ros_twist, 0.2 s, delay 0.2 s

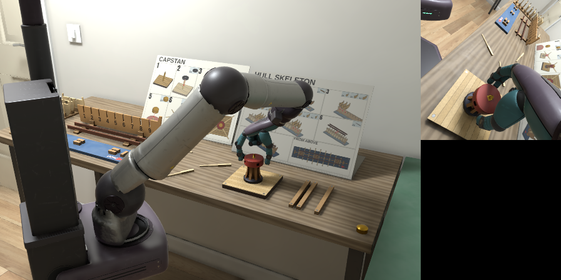R 487 101 887, -1 -1 -100, -62 78 0, 65, tips 15 7 124, 24 87 126, 6 87 126, -10 41 61, -22 40 54. Base. Camera -116 -873 1439, 39 83 -40, 90 -43 -1

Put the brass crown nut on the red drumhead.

twist: {linear: {x: 0.000, y: -0.201, z: 0.063}, angular: {x: 0.00, y: 0.00, z: -0.55}}
gripper: {position: 0.064}
thumb: {thumb_x: 0.000, thumb_y: 0.000, thumb_z: 0.000}
index: {index_x: 0.000, index_y: 0.000, index_z: 0.000}
middle: {middle_x: 0.000, middle_y: 0.000, middle_z: 0.000}
ring: {ring_x: 0.000, ring_y: 0.000, ring_z: 0.000}
little: {little_x: 0.000, little_y: 0.000, little_z: 0.000}
cmd_vel: {linear: {x: 0.000, y: 0.000}, angular: {z: 0.00}}
